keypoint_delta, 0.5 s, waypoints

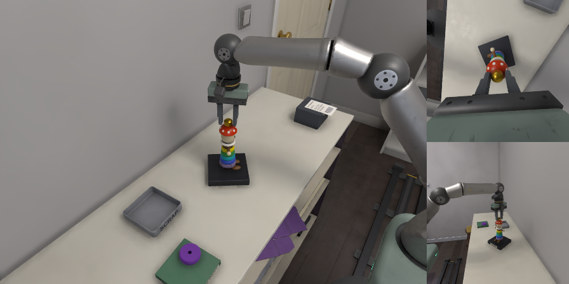R 34 481 704, 0 100 0, -98 0 21, 33. Camera 701, -1 63 78, 100 2 0

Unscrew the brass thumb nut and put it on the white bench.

R500500499462501460539501541
